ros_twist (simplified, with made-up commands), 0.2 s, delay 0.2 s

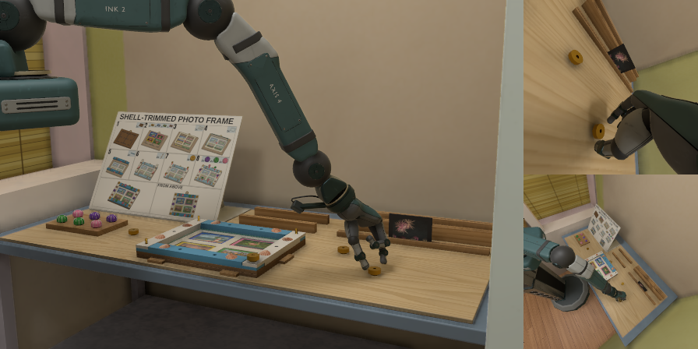R 648 -317 840, -1 -38 -92, 100 -1 -1, 23, tips 15 20 124, 15 73 125, 6 43 74. Base. Camera -268 -1136 1259, 60 78 -19, 79 -61 -1

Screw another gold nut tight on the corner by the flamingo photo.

twist: {linear: {x: 0.003, y: -0.002, z: -0.016}, angular: {x: 0.00, y: 0.00, z: 0.00}}
gripper: {position: 0.023}
thumb: {thumb_x: 0.000, thumb_y: 0.000, thumb_z: 0.000}
index: {index_x: 0.000, index_y: 0.000, index_z: 0.000}
middle: {middle_x: 0.000, middle_y: 0.000, middle_z: 0.000}
cmd_vel: {linear: {x: 0.000, y: 0.000}, angular: {z: 0.00}}
